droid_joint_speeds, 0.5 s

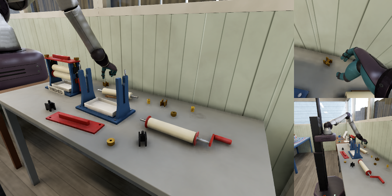R joints -27 67 -16 88 -23 -25 68, 661 214 104, 13 43 -90, 99 -13 8, 48, tips 15 15 124, 24 78 125, 7 78 126, -10 40 66, -22 39 60. Torso joints 828. Base. Camera -84 -565 397, 78 48 -40, 53 -85 2

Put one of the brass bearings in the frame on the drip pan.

[0.24, 0.06, 0.41, -0.22, 0.30, 0.14, -0.23, 0.50, 0.000, 0.000, 0.000, 0.000, 0.000, 0.000, 0.000, 0.000, 0.000, 0.000, 0.000, 0.000, 0.000, 0.000, 0.000, 0.001, 0.000, 0.000, 0.000]
